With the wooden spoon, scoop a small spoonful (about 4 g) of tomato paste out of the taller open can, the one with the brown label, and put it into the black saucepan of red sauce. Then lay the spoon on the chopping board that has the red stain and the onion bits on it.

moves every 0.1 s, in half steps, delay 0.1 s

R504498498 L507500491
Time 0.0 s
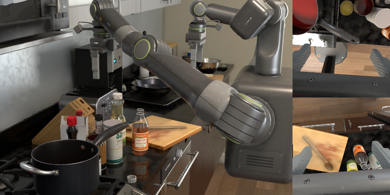C515 R551583689500600500467500406110e622545683 L463580623501600500533500594110e503551567

R504500500
R499500508500498504500
R489500527503496510500 L505502491
R482502552506494515500 Le496510500
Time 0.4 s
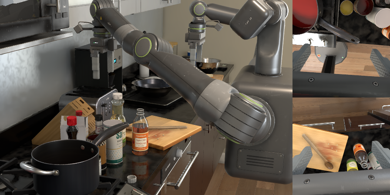C515 R550583691498600500468499405110e622546683 L463580623501600500533500594110e504550567

R474506574507490521500
R470514590507490523500
R472524606511490523500e479566529
R475538616513490521500e470584532
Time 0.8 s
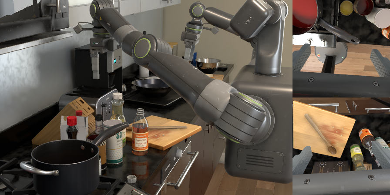C515 R543585710482598504475499403110e620557689 L463580623501600499533500594110e504551567

R478556621512492517500e459600531 Le500506500
R482578621512492513500e447604528
R481600613511490505500 Le500506498
R485620596508488497500
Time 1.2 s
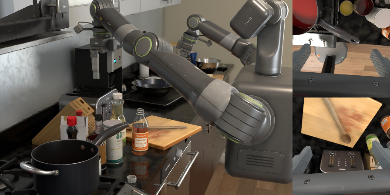C515 R538600737471595509482504402110e612575695 L463580623501600499533500594110e504550567

R485638574505488491500
R486646550504486485500
R489646525502482482500
R489640505497480478500
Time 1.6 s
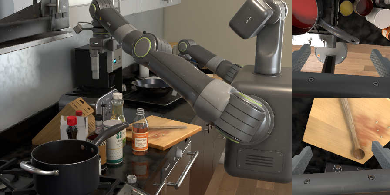C515 R534631753477597508493507400110e597597697 L463580623501600499533500594110e504550567

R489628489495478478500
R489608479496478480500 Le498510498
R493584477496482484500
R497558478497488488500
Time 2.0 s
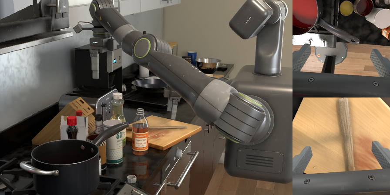C515 R531658751492600501510502401110e583610693 L463580623501600500533500594110e504550567

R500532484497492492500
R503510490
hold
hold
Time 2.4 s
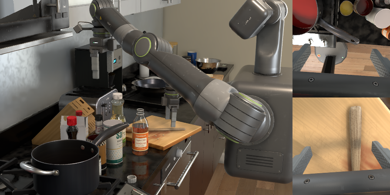C515 R531665749497600499516499401110e578614691 L463580623501600499533500594110e504550567

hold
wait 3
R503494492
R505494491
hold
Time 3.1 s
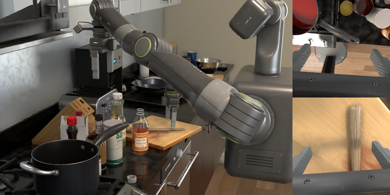C515 R531664749496600499515500401110e578614691 L463580623501600499533500594110e504550567

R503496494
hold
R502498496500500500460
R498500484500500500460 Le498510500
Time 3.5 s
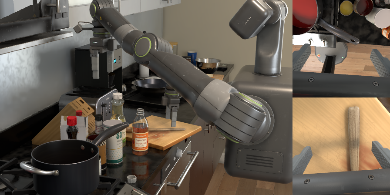C515 R531664748496600499515500401110e579614691 L463580623501600499533500594110e504550567

R492504465502500500460
R491506461502502500460
R492506467500502500460
R495502478498500500460
